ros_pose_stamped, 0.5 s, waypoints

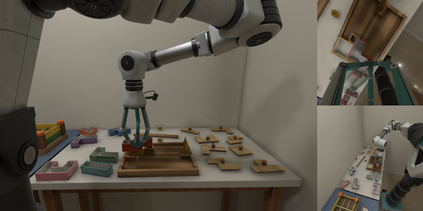R 253 -266 106, 0 0 -100, -99 14 0, 0, tips 0 -6 198, 4 4 199, -3 4 199. Base. Camera -281 -266 382, 96 -15 -24, -16 -99 -1
pose: {position: {x: 0.2534, y: -0.2659, z: 0.1065}, orientation: {x: 0.655, y: -0.756, z: 0.002, w: 0.000}}
gripper: {position: 0.0000}
thumb: {thumb_x: 0.0000, thumb_y: -0.0063, thumb_z: 0.1980}
index: {index_x: 0.0036, index_y: 0.0040, index_z: 0.1985}
middle: {middle_x: -0.0034, middle_y: 0.0040, middle_z: 0.1987}
base: {forward: 0.0000, left: 0.0000, turn_left: 0.000}

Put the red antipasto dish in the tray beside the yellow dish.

pose: {position: {x: 0.2568, y: -0.2672, z: 0.0398}, orientation: {x: 0.655, y: -0.756, z: 0.011, w: -0.009}}
gripper: {position: 0.0513}
thumb: {thumb_x: 0.0000, thumb_y: 0.0220, thumb_z: 0.1841}
index: {index_x: -0.0320, index_y: -0.0184, index_z: 0.1767}
middle: {middle_x: 0.0324, middle_y: -0.0182, middle_z: 0.1757}
base: {forward: 0.0001, left: 0.0000, turn_left: 0.000}
